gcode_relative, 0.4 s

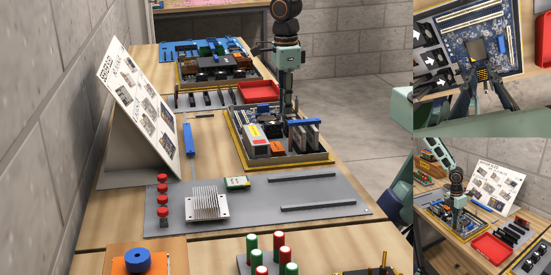R 314 -290 41, 0 0 -100, -1 -100 0, 25. Base. Camera 643 953 511, -7 -91 -40, -99 10 -6

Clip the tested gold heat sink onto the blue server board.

G91 G1 X0.1 Y0.3 Z10.7 A0.0 B0.0 C0.0 S35.8
